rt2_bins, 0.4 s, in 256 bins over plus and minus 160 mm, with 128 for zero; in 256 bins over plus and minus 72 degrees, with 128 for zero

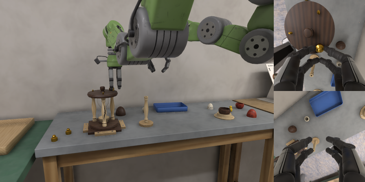R 543 -194 262, 0 0 -100, -80 -60 0, 37, tips 18 -27 147, 18 26 147, -18 26 147, -18 -26 147. L 604 25 188, 0 0 -100, 89 -45 0, 18, tips 18 18 146, 18 -16 147, -18 -6 143, -18 7 143. Base. Camera -131 440 334, 79 -58 -20, -60 -80 -1

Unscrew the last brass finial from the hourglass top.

0 128 128 128 128 128 128 180 128 128 128 128 128 128 128 128 128 128 128 128 140 129 128 128 128 218 249 128 128 128 128 128 128 128 128 128 128 128 128 128 128 128
